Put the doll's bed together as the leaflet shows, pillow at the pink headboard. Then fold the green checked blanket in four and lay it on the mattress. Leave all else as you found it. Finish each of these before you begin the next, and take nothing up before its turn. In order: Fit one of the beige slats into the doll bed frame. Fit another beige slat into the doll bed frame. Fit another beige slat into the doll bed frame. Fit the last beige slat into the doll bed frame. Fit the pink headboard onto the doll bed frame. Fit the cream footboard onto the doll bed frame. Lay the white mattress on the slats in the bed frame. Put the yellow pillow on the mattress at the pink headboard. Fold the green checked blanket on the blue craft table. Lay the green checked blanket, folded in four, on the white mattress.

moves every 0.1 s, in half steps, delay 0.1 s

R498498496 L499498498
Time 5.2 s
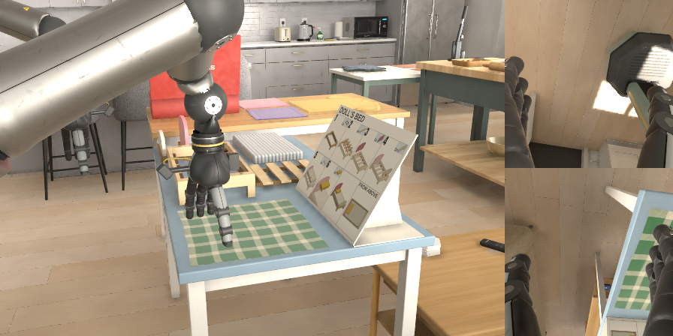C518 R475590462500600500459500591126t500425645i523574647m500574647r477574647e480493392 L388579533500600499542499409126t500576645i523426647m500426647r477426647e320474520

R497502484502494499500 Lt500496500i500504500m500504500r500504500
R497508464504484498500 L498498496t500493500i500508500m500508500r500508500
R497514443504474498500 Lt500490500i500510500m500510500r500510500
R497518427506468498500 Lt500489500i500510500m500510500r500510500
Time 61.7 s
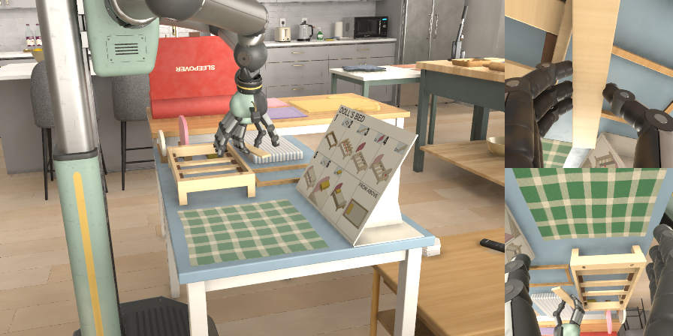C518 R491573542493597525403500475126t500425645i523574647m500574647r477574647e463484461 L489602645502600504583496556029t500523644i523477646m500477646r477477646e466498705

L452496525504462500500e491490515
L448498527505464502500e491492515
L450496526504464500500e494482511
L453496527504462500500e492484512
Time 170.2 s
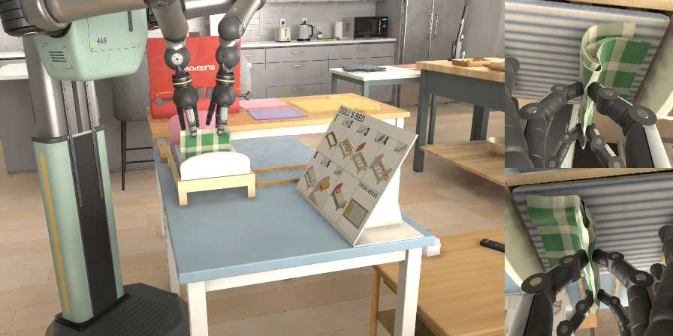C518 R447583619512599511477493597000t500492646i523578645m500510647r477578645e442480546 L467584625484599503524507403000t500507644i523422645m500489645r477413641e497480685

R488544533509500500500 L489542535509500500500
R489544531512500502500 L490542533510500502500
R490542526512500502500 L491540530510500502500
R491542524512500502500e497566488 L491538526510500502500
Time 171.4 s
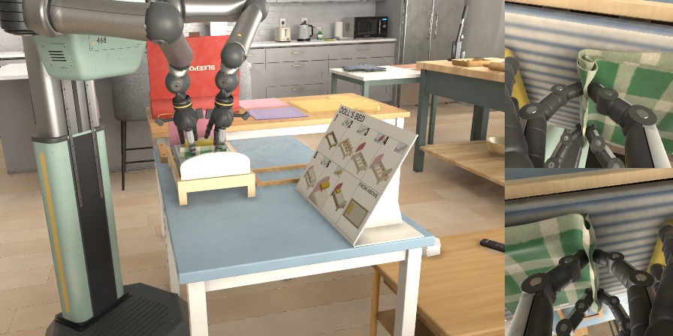C518 R444599631510597523477480595000t500492646i523578645m500510647r477578645e442498547 L464599637481597516523520405000t500507644i523422645m500489645r477413641e498489683

R494502502t500479499i500520488m500516499r500518489 L496498506t500523500i500478486m500484501r500488491
R494500511504500500500t500476500i500517489m500524500r500518487 L495498513504500500500t500526501i500481487m500477502r500486489
R494500520507500501500t500474500i500512491m500526501r500511491 L493498523507500501500t500526501i500487490m500476503
R491498526509500500500t500485500i500507494m500514500r500507494 L490498526510500502500t500514500i500494495m500488501
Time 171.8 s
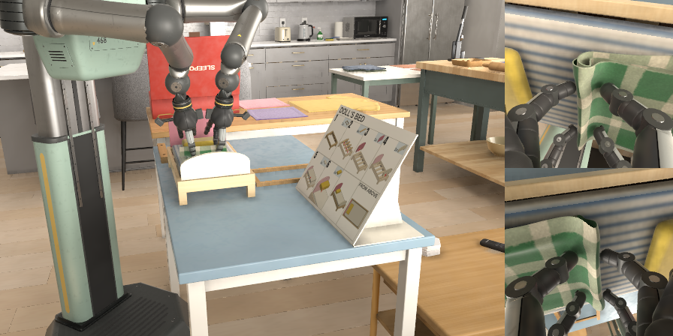C518 R444599633509596525478477595033t500475645i523597634m500525647r477597633e442500547 L464599639480596518523522405034t500525645i523402632m500474646r477401632e498489683

R490496528509500500500t500494500m500504500r500504497 L488496527510500502500t500506500m500496500
R493482523507500501500 L491484524507500501500t500502500
R496466515505500502500 L494468516505500502500e499474507
R501446497 L501446497
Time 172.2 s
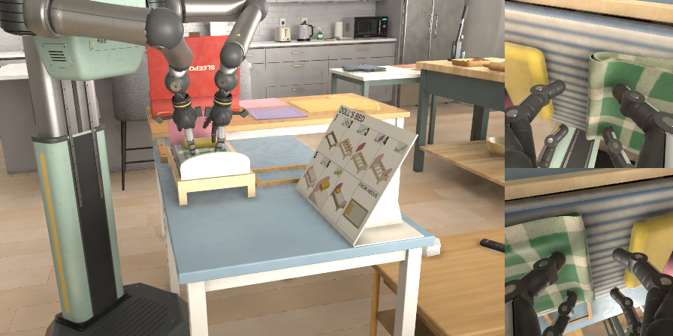C518 R442595639508595531478471593050t500465645i523602629m500533647r477603629e442501548 L462596645479595524523528407051t500535645i523398629m500467647r477397629e497487685

R507434477497500499500e502450480 L510430478499500498500
R519434454492500497500e501438471 L527432456493500499500
R529442437488500497500e496440467 L542442440488500498500t500499500e496480502
R533446431486500497500e493444464 L549446433486500497500e497468493
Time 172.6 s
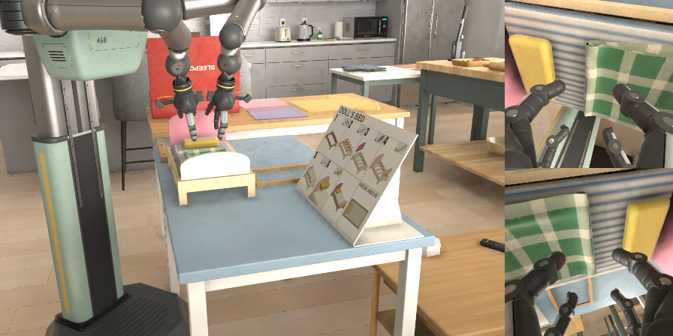C518 R446583632509596528478475594050t500465645i523603629m500533647r477603629e442492544 L467584639480596520523525406051t500535645i523398629m500467647r477397629e497480685

R534446428486500497500e489446465 L549446433486500497500
R533448431486500497500e487446466 L547446434487502495500
R530450434488500497500 L543448438488500497500
R523460448490500498500 L535458450490500498500
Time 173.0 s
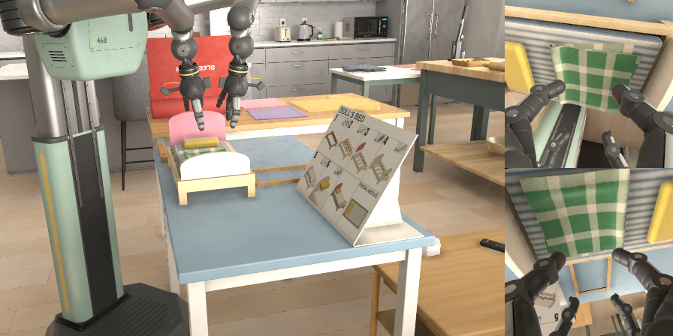C518 R454572616511598518477485596050t500465645i523603629m500533647r477603629e439480536 L478572624482598511523515404050t500534645i523398629m500467647r477397629e496473683

R516472462490500498500 L526470465492500497500
R509484481 L512484482
L500496496
hold
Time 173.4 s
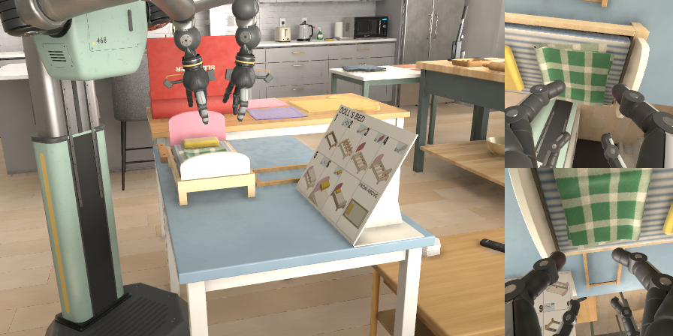C518 R457567609512598513477490597050t500465645i523603629m500533647r477603629e437473532 L483567617483598506523510403050t500534645i523398629m500467647r477397629e496469681

R497500499 L497498499
hold
hold
R497500497 L497498497
hold
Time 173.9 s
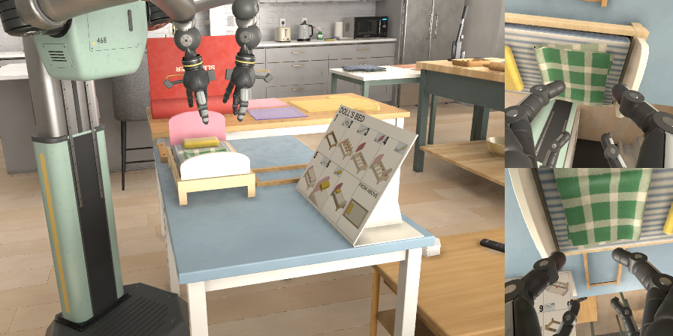C518 R457567609512598513477490597050t500465645i523603629m500533647r477603629e437473532 L483567617483598506523510403050t500534645i523398629m500467647r477397629e496469681

L497500497
hold
hold
hold
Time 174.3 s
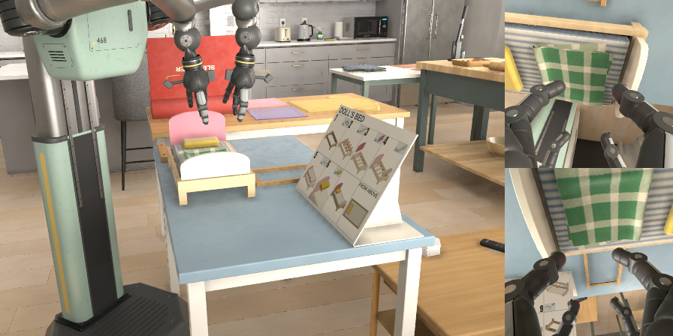C518 R457567609512598513477490597050t500465645i523603629m500533647r477603629e437473532 L483567617483598506523510403050t500534645i523398629m500467647r477397629e496470681

hold
hold
hold
hold
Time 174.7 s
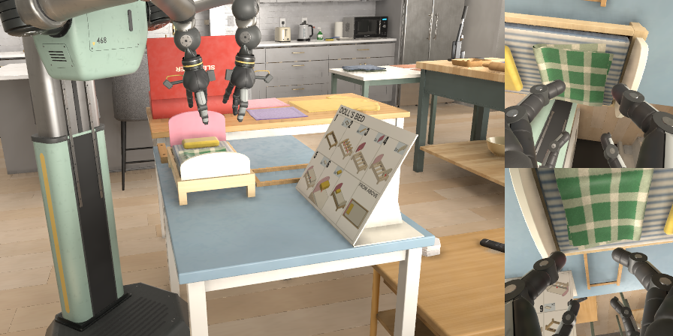C518 R457567609512598513477490597050t500465645i523603629m500533647r477603629e437473532 L483567617483598506523510403050t500534645i523398629m500467647r477397629e496470681

hold
hold
hold
hold
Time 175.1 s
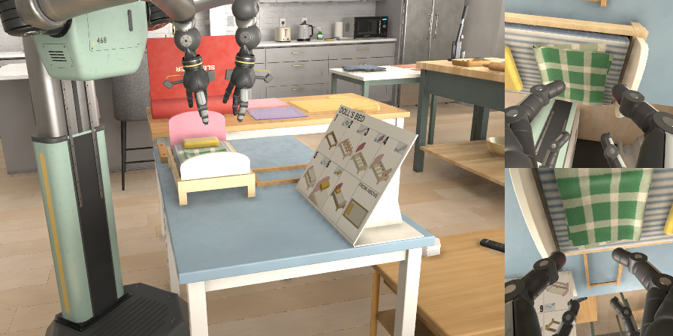C518 R457567609512598513477490597050t500465645i523603629m500533647r477603629e437473532 L483567617483598506523510403050t500534645i523398629m500467647r477397629e496470681

done
